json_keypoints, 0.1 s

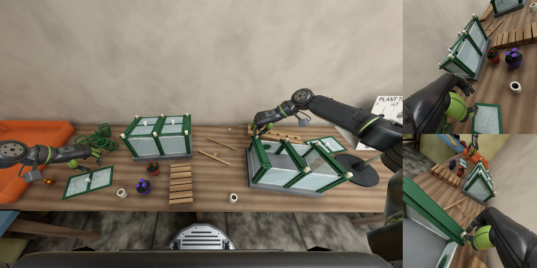R 522 -269 166, 0 1 -100, 14 99 1, 0, tips 15 38 124, 16 56 125, 6 43 75, -10 40 66, -21 39 60. L 368 451 142, 0 0 -100, -76 65 0, 29, tips 15 -25 124, 24 -69 126, 6 -69 125, -10 -40 66, -21 -39 60. Base. Head 0 49. Camera 99 1 649, 66 0 -75, 0 -100 0
{"right": {"points": [521.5, -270.9, 285.9, 520.7, -279.3, 165.8, 523.4, -259.4, 166.1], "thumb": [14.7, 37.5, 124.4], "index": [16.1, 55.7, 125.2], "middle": [6.1, 43.3, 74.6], "ring": [-9.8, 40.5, 66.1], "little": [-21.5, 39.0, 59.7]}, "left": {"points": [368.0, 451.2, 262.1, 349.8, 467.3, 142.1, 386.6, 435.5, 142.1], "thumb": [15.1, -25.1, 124.5], "index": [23.7, -68.8, 125.7], "middle": [6.4, -68.8, 125.1], "ring": [-9.9, -40.1, 66.3], "little": [-21.4, -39.5, 59.9]}, "base": [0.0, 0.0, 0.000], "head": [-0.001, 0.851]}

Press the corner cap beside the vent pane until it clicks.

{"right": {"points": [519.8, -271.8, 272.5, 517.8, -280.3, 152.4, 520.6, -260.4, 152.6], "thumb": [14.9, 37.5, 124.5], "index": [16.6, 55.8, 125.8], "middle": [6.1, 43.3, 75.0], "ring": [-10.6, 40.5, 66.2], "little": [-21.3, 39.1, 59.7]}, "left": {"points": [368.2, 451.0, 261.8, 349.9, 467.2, 141.9, 386.7, 435.5, 141.8], "thumb": [15.1, -25.1, 124.9], "middle": [6.4, -69.0, 125.2], "ring": [-10.0, -39.5, 65.9], "little": [-21.1, -39.5, 60.0]}}
